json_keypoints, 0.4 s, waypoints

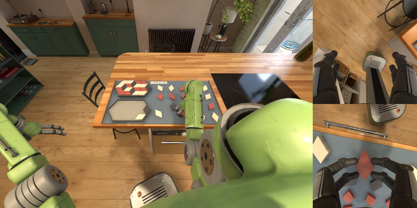R 402 -378 52, 0 0 -100, 21 98 0, 26, tips 19 -22 131, 18 20 131, -18 20 131, -18 -22 132. L 507 381 154, 0 0 -100, 29 -96 0, 126, tips 18 74 147, 18 -74 147, -18 -74 147, -18 74 147. Base. Head -25 53. Camera 100 -31 714, 55 -25 -80, -42 -91 0
{"right": {"points": [402.1, -377.7, 171.9, 397.6, -400.4, 51.9, 407.3, -355.7, 51.8], "thumb": [18.9, -21.5, 130.8], "index": [18.4, 20.2, 130.8], "middle": [-18.4, 20.4, 131.1], "ring": [-18.4, -21.8, 131.6]}, "left": {"points": [507.2, 380.6, 273.6, 528.6, 310.9, 153.5, 485.8, 450.6, 153.7], "thumb": [18.4, 74.0, 146.6], "index": [18.4, -74.1, 146.5], "middle": [-18.4, -74.1, 146.5], "ring": [-18.4, 74.1, 146.5]}, "base": [0.0, 0.0, 0.000], "head": [-0.431, 0.918]}

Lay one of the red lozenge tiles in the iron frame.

{"right": {"points": [449.4, -299.5, 180.3, 450.2, -315.0, 60.3, 449.3, -284.2, 60.3], "thumb": [18.9, -16.5, 128.8], "index": [18.4, 11.2, 126.8], "middle": [-18.4, 11.4, 127.1], "ring": [-18.4, -10.8, 126.6]}, "left": {"points": [507.6, 381.1, 273.4, 528.9, 311.2, 153.4, 486.0, 450.9, 153.5]}, "base": [0.1, 0.1, 0.000]}
